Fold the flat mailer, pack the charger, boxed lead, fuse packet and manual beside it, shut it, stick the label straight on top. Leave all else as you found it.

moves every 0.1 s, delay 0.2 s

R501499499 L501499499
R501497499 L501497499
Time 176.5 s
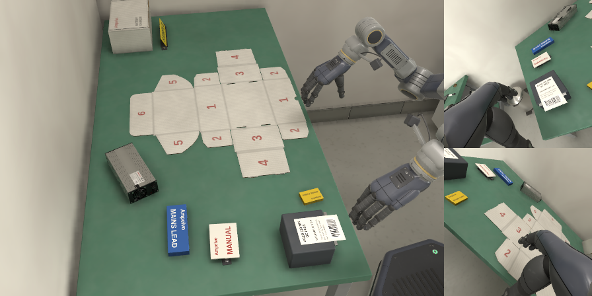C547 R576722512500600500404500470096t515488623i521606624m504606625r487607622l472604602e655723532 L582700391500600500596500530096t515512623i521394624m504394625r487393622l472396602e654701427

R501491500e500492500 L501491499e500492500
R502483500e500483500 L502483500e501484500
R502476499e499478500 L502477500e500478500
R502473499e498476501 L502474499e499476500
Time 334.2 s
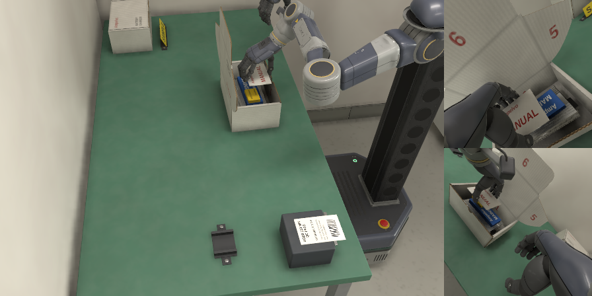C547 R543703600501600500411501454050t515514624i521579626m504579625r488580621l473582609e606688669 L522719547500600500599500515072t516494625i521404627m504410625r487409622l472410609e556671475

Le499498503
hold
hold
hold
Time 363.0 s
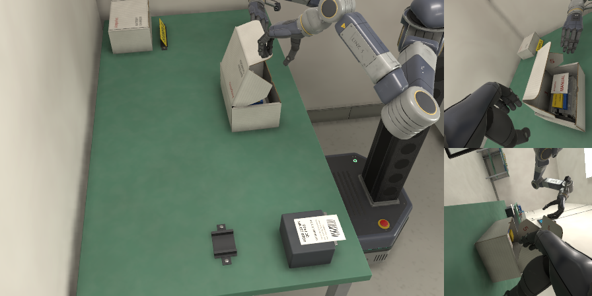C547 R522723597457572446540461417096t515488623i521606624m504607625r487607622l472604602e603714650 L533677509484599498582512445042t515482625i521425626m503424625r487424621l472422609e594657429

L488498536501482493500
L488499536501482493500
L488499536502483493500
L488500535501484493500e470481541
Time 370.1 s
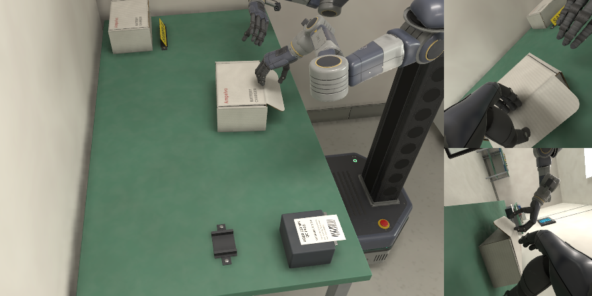C547 R522723597457572446540461417096t515488623i521606624m504607625r487607622l472604602e603714650 L536724541493600501599507491042t515482625i521425626m504425625r487424621l472422609e561663461

Li501501500
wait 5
R486496501505503495500t500514502i500488502m500492500r500493500l500495503 L503499501500501498500t500507500i501493500m500492500r500493500l500492500
R471491502509507489500t500518502i500483502m500488500r500488500l500492505 L503492502t500516500i501483500m500484501r500484500l501487499
R465489502510509488500t500517501m500488500r500488500 L501488502t500523500i501471498m500477500r501482500l500482496
R466490502510509488500t500511500i500489500m500488500r500488500l500491504e464469510 L501489502t500525498i500475498m500474499r500476500l500484494
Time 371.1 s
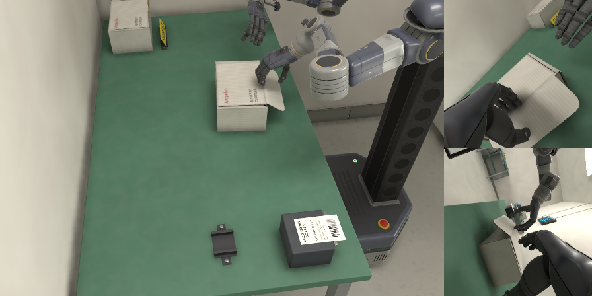C547 R518722598460577451535464414092t515494624i521600625m504603625r488603622l472602603e596710653 L537724542494600501599506491048t515485625i522422626m504421625r487421621l472418610e561662461

R467490501510508489500i500497500m500488500r500489500l500490503e463467507 L504494501500501503500i499487499m500478498r500483500l499488495
R467492497510508489500i500497500m500495500r500495500l500495502e461468501 L505499499500501505500i499496499
R466496489510507489500i500498500m499495500r500496500l500497500 L505502499500500506500i499500500m500495499l500496498
R464501480510505490500t500505500i500499500m500501500r500498500 L505503499501500507500m500502501l500498499
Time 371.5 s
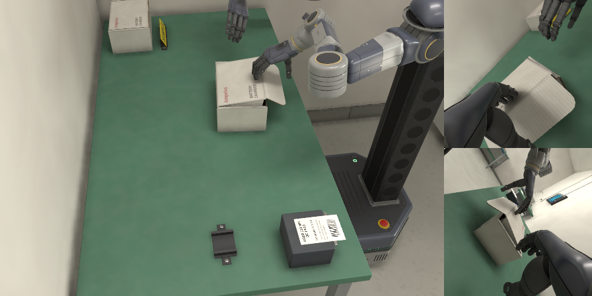C547 R502719599470590468518472406064t515508624i521587626m505587625r488588622l473588610e579696656 L538720543492600501599508490096t515511623i522394624m504392625r487395622l472398604e560661461

R464505471509503490500t500501500i500499500m500498500 L505504498501501507500m500504501
R465508466509502490500t500503500 L505504498501501508500m500504501
R468510463509502491500t500498500e455474457 L505504498501501508500
R473513462508501492500 L505504499501501508500
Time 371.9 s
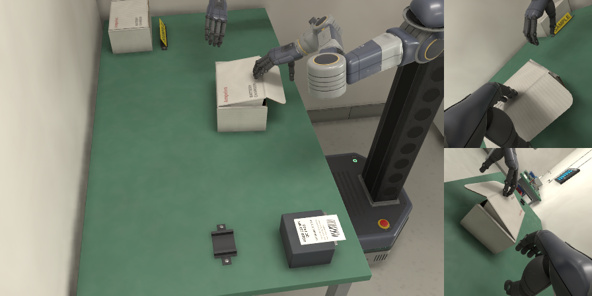C547 R486720590485597483507484402059t515511624i521585626m504586625r488585622l473587609e558684644 L539722542481598502598519489096t515512623i521394624m504392625r487393622l472396602e560663462

R485520462506501494500 L505505499501501508500e499505504
R497527461505500496500 L505505499501501508500e498503503
R505531462505500497500 L504506499501501508500
R509531464504500498500 L504506500501501509500
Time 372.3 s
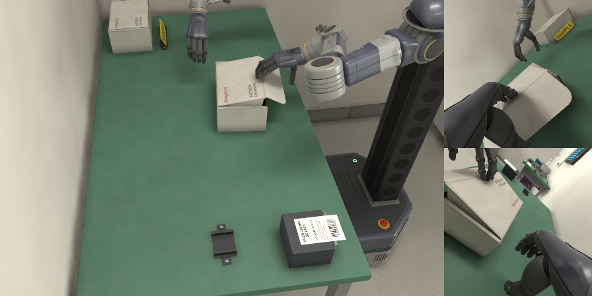C547 R477728574497600494504494400060t515510624i521585626m504585625r488585622l473587609e546679625 L540723542469595504594531488096t515512623i521394624m504393625r487393622l472396602e560665464

R510523472503500499500 L503507500501501509500m500502500
R511515481 L502507500501501508500
R511508488 L502507500501501508500i501500500m500502501
R511506492 L502508501502502509500
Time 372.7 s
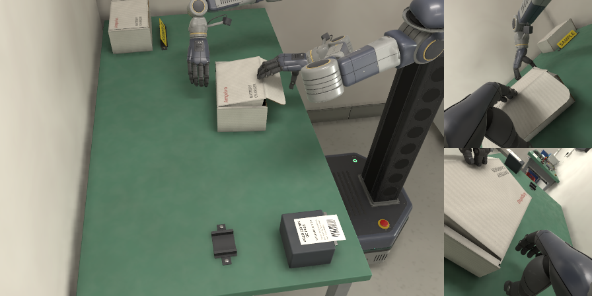C547 R480740560500600500504500400060t515510624i521585626m504585625r488585622l473587609e545683618 L540726542457590506589544487096t515512623i521394624m504393625r487393622l472396602e559669466

R507503495 L501508502502501509500e498508508
L500509501501501509500
L497508501501501509500
L496508502501501509500e503516503
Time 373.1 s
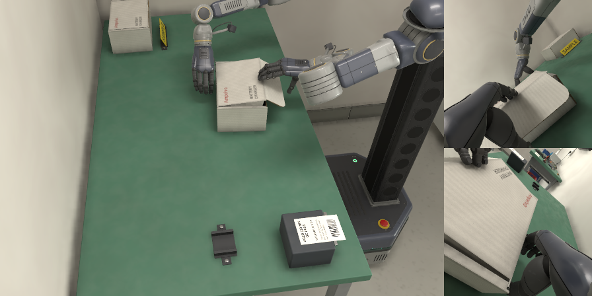C547 R483742557500600500504500400060t515510624i521585626m504585625r488585622l473587609e546685619 L540729542445583509582556487096t515512623i521395624m504394626r487393622l472396602e558674470

L495508503502500509500e507522499
L496508502502500509500i500498499e509523497
R502499500 L498505501e506513497
Lm501500499
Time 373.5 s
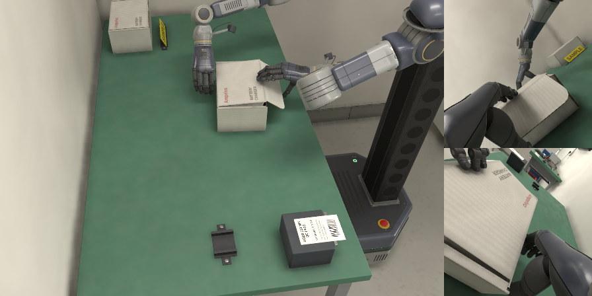C547 R483742557500600500504500400060t515510624i521585626m504585625r488585622l473587609e546685619 L537732544434574512573567488096t515512623i521395625m504394626r487393622l472396602e561682470

L500500500500500500500
hold
Li500496498m500499500
hold
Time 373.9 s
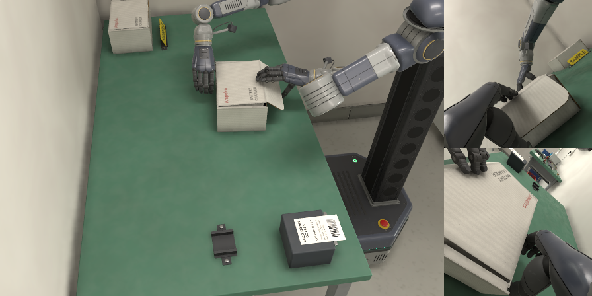C547 R483742557500600500504500400060t515510624i521585626m504585625r488585622l473587609e546685619 L537733544431572512571570488096t515512623i521396625m505394625r487393622l472396602e561683470

hold
hold
Li500496498
hold
Li500495498
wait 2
Li500499499
Li500501500
Lm499501500
Li500499500
hold
Li500498499
hold
Li500498499
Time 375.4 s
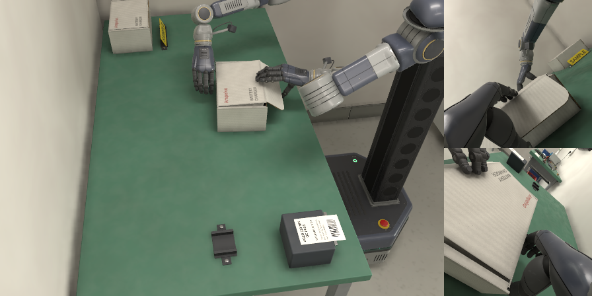C547 R483742557500600500504500400060t515510624i521585626m504585625r488585622l473587609e546685619 L537733544432572512571569488096t515512623i521395624m504394625r487393622l472396602e561683470

hold
hold
hold
Li501497499
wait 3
Li499500500
Lm501500500
hold
L500498498500499499500
L498496494499498496500
L497494490499497494500
L497494489499497494500m499500500
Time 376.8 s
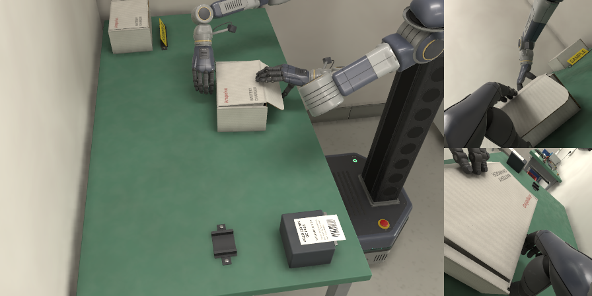C547 R483742557500600500504500400060t515510624i521585626m504585625r488585622l473587609e546685619 L536733543433573511572568488096t515512623i521394624m505394625r487393622l472396602e561682469

L498492491499498494500
L498488493499498493500
L496484496499498492500
L496481499499499491500e500481490
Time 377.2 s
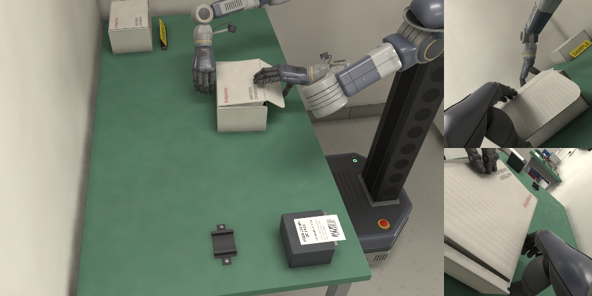C547 R483742557500600500504500400060t515510624i521585626m504585625r488585622l473587609e546685619 L535730539440580507579561490096t515512623i521394624m504393625r487393622l472396602e563678463

L496478500499500490500e500477490
L495477500499500489500e501476489
L494477500499500488500
L493478500498500488500
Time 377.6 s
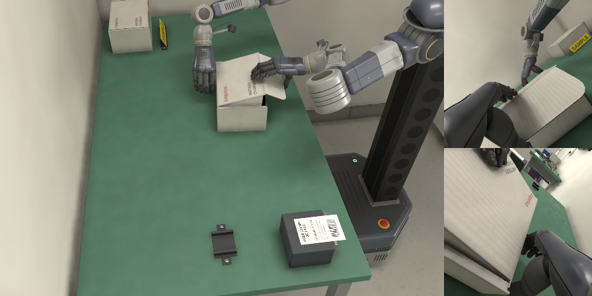C547 R483742557500600500504500400060t515510624i521585626m504585625r488585622l473587609e546685619 L533722538452588505587548491096t515513623i521394624m504394625r487393622l472396602e563669459

L492479500498500489500
L491480500499500489500t500499500e502479494
Re498497499 L489480500499500489500
L488480500499500488500
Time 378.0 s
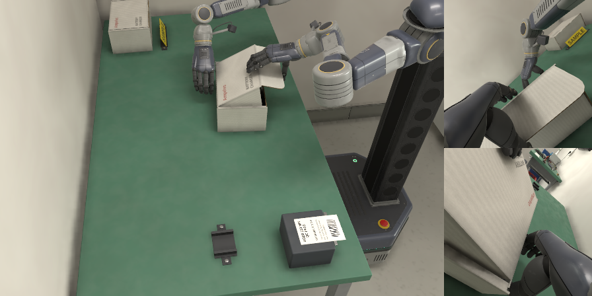C547 R483742557500600500504500400060t515510624i521585626m504585625r488585622l473587609e546686619 L530713538469595503594531490096t515513623i521394624m504394625r487393622l472396602e564660456

L491485500499500491500
L496493500500500496500t500498500
hold
L501500500500500500500
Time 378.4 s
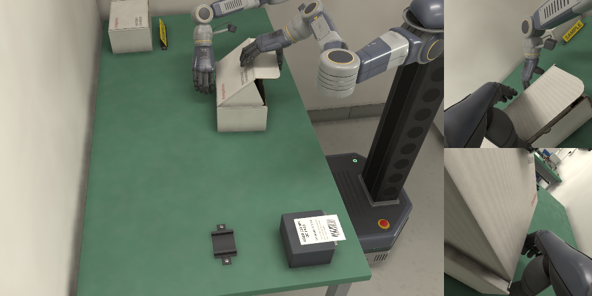C547 R483742557500600500504500400060t515510624i521585626m504585625r488585622l473587609e546685619 L526706538483599502598517489096t515512622i521394624m504394625r487393622l472396602e564654455

Lt500498500
hold
Lt500501501
hold
Lt500502500
hold
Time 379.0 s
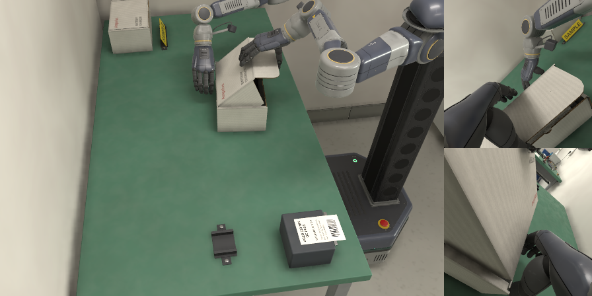C547 R483742557500600500504500400060t515510624i521585626m504585625r488585622l473587609e546685619 L526706538484599502598517489096t515512623i521394624m504394625r487393622l472396602e564654455

hold
L501497500499500495500
L502493501499499490500
L500495501500499495500
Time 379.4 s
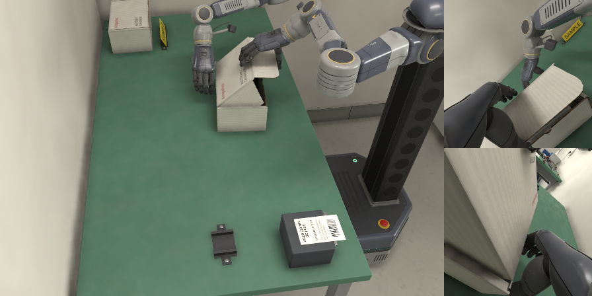C547 R483742557500600500504500400060t515510624i521585626m504585625r488585622l473587609e546685619 L526705538487599501598513489096t515512623i521394624m504394625r487393622l472396602e564654455

L496502500500500504500
L493508499501500511500
L492511499502500514500e501508498
L489512499501500511500t500498501
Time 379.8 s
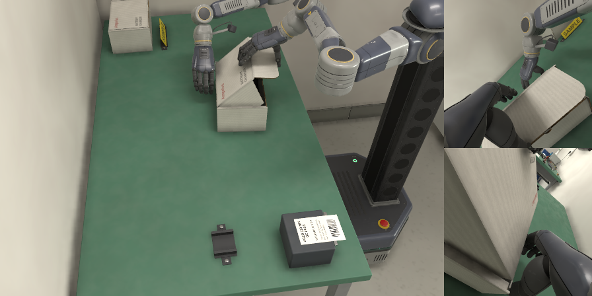C547 R483742557500600500504500400060t515510624i521585626m504585625r488585622l473587609e546685619 L524706538484599501598516490096t515514622i521394624m504394625r487393622l472396602e564655456

L486512499500500505500
L484511500500500500500t499496501
L484510500500500496500
L484510499499500492500t499495501
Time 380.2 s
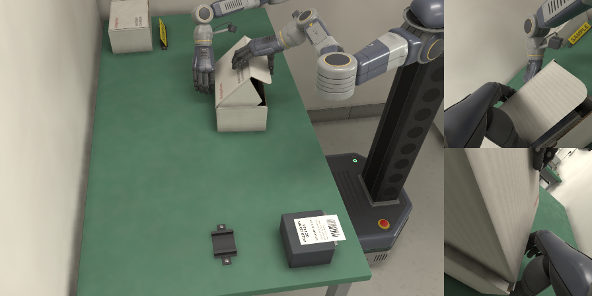C547 R483742557500600500504500400060t515510624i521585626m504585625r488585622l473587609e546685619 L518711538475597502596525490096t515515622i521394624m504394625r487393622l472396602e564658456

L484510499499500491500e497499504
L490507500500500493500t500495501e497498504
L497502500i501501500
Lt500496501
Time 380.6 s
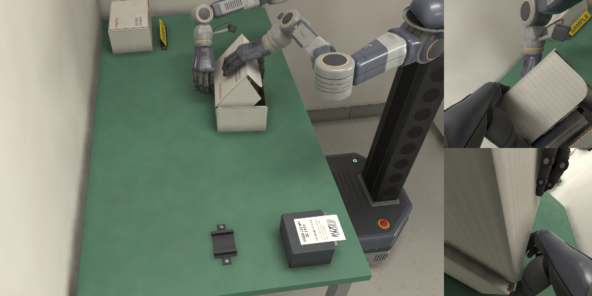C547 R483742557500600500504500400060t515510624i521585626m504585625r488585622l473587609e546685619 L512715538487599501599513490096t515512622i521393624m504394625r487393622l472396602e563658458

Lt500496501i501502501
hold
Ri501499499 Lt500497500
hold
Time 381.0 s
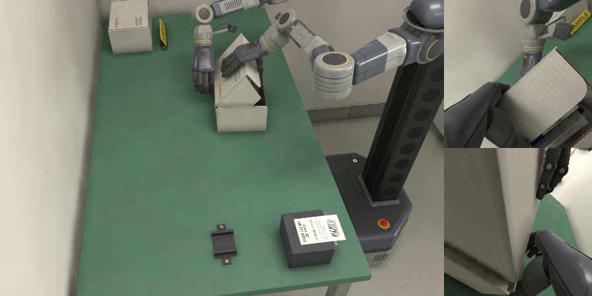C547 R483742557500600500504500400060t515510624i521585626m504585625r488585622l473587609e546685619 L512715538487599502599513490096t515511623i521393624m504393625r487393622l472396602e563658457

Li500503501
Lt499497501
hold
hold
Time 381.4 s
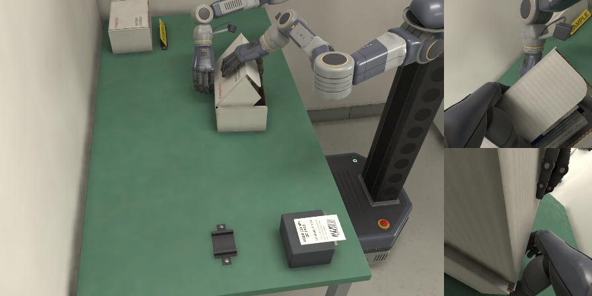C547 R483742557500600500504500400060t515510624i521584625m504585625r488585622l473587609e546685619 L512715538487599502599513490096t515510622i521393624m504393625r487393622l472396602e563658457

L501496499499500496500t500493503i500506502m500504500r500502500l500502501
Ri500500501 L501493499499500493500i500505501m500512500r500511500l500508504
L500492499499500492500t500494502i500505502m500507501r500512500l500508504
L501492499499500493500t500490502i499506502m500500501r500505500l500503502
L502494499500500496500t500486502i499508503m500500501
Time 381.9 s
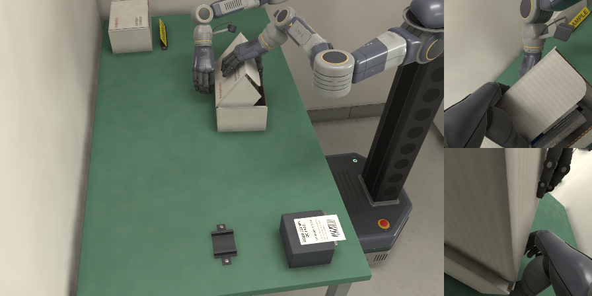C547 R483742557500600500504500400060t515510624i521584625m504585625r488585622l473587609e546685619 L512713538493600501599507490096t515510624i521394624m504396625r487400622l472400605e562656458

L503496500t499485502i499509503m500501501
L503497499500500501500t499489502i500510503m500504501
L503497499t499492501r501503500
L503497499500500502500
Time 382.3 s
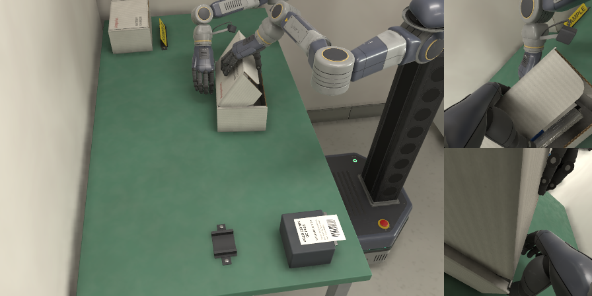C547 R483742557500600500504500400060t515509624i521584626m504585625r488585622l473587609e546685620 L512712537498600500599502490092t516502625i521395625m504395626r487400622l472402605e562655458

L504497500500500503500
L505497500501500504500
L505497499501501504500e503498495
L506498499501501505500e502498498
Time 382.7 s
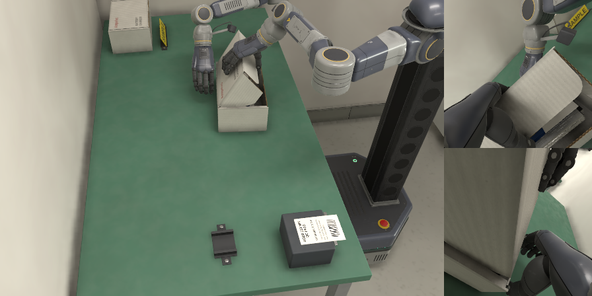C547 R483742557500600500504500400060t515509624i521584626m504585625r488585622l473587609e546685620 L513711537494600500599506490089t516501625i521397625m504397626r488402621l472402605e563655457

L507497500500500506500
L507498499501500507500
L507500499501500509500
L509500499501500513500
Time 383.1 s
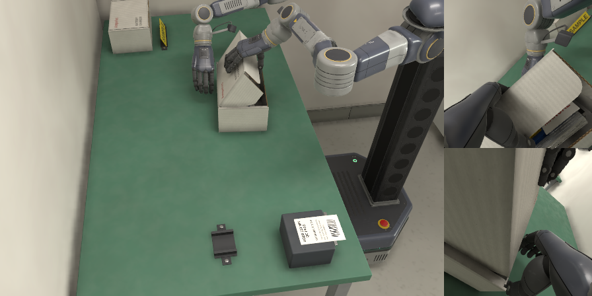C547 R483742557500600500504500400060t515509624i521584626m504585625r488585622l473587609e546684619 L514710537486599501598514490087t516501625i521398625m504398626r488403621l472402605e564655456

L510499499501500516500
Re499500498 L511500499502500517500e502510497
L511501499502501517500t497494501i500504501m500499500r499499500
L510502499501501516500
